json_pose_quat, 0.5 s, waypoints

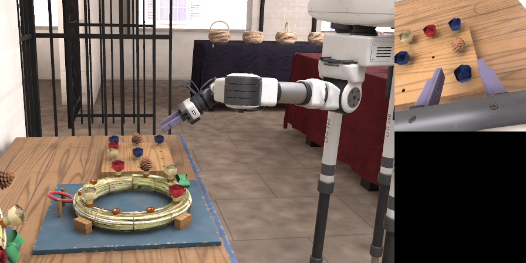R 671 -336 94, 81 -22 -55, -26 -97 1, 53. Base. Camera 1174 1117 482, -38 -89 -26, -92 39 2
{"arm": {"position": [0.671, -0.336, 0.094], "rotation": [0.064, 0.873, -0.113, 0.470], "gripper": 0.053}, "base": [0.000, 0.000, 0.000]}

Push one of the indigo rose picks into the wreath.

{"arm": {"position": [0.692, -0.341, 0.047]}}
